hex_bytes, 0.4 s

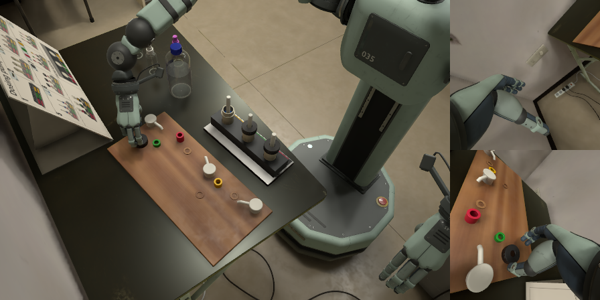R -219 775 576, 0 100 1, 6 1 -100, 50, tips 13 8 104, 20 70 105, 5 71 105, -8 34 56. L 310 611 194, 0 100 0, 73 0 69, 81, tips 13 10 103, 18 -89 104, 3 -89 105, -11 -90 102. Base. Camera 827, 1 83 56, 100 -1 0

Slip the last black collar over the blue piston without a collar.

7F88198CA800800800625800800800800800800800800800800800800800800800800800800000800800800800800800800800800800800800800800800
